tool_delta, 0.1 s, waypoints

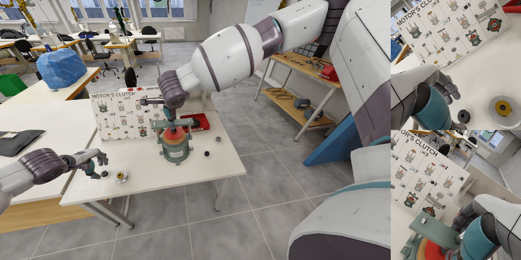R -111 405 494, -1 100 0, -18 0 98, 36, tips 21 29 153, 33 85 154, 9 86 154. L -460 574 340, -1 100 1, 17 1 -98, 52, tips 22 -22 153, 34 -94 155, 9 -94 155. Camera 631, 0 68 73, 100 0 0

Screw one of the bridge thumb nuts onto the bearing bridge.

R499500500500500501486t499500500i500499500m500499500 L500500513500500500488t500493500i500507500m500507500
